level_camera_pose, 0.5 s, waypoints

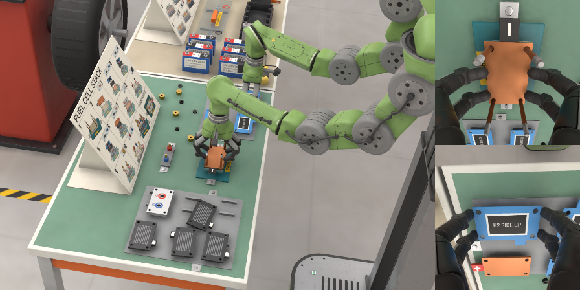R 177 1275 1646, 0 100 0, -16 0 -99, 92, tips 18 -54 147, 18 54 147, -18 54 147, -18 -54 147. L 58 1267 1339, 0 100 -1, -99 0 16, 49, tips 19 33 134, 18 -32 132, -18 -32 132, -18 32 132. Base. Camera 1296, 3 67 74, 100 -5 0
R544819662500600500484500401092t500500500i500500500m500500500r500500500 L515817585500600499401500516049t500500500i500500500m500500500r500500500 B500500500

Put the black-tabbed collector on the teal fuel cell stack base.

R544819661500600500485500401078t500505501i500492501m500492501r500508501 L514818585500600501401500516053t500502503i500498503m500498503r500502503 B501501500
